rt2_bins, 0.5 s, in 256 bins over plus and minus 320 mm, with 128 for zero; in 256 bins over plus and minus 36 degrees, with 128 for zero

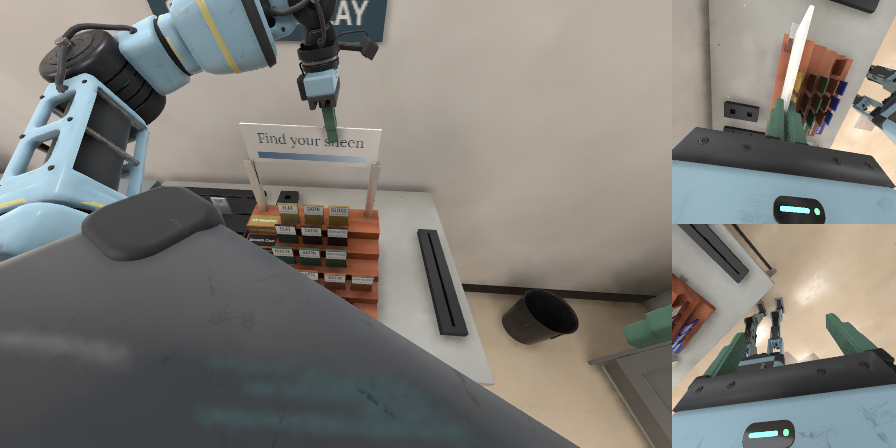R 317 -235 344, 0 0 -100, 1 -100 0, 110. L 464 303 368, 8 -13 -99, -87 -49 -1, 3. Base. Head 33 47. Camera 85 44 587, 57 38 -73, 55 -83 0

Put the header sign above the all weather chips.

0 128 128 128 128 128 128 0 128 128 126 127 127 128 255 128 128 128 128 128
